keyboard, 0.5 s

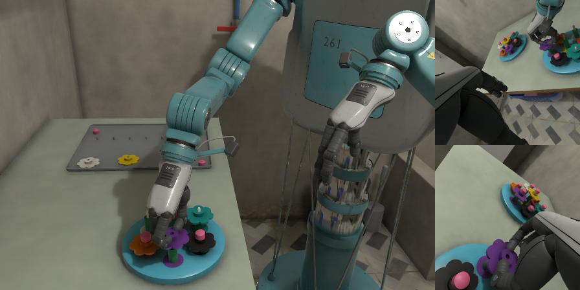R -72 440 510, 0 100 1, -40 1 -92, 8, tips 19 30 107, 18 62 108, 6 45 63. L 213 299 548, 0 100 0, 69 0 72, 96, tips 15 12 123, 21 -106 124, 4 -106 125. Base. Camera 1290, 1 44 90, 100 -2 0

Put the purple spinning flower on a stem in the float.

R> f11 x8
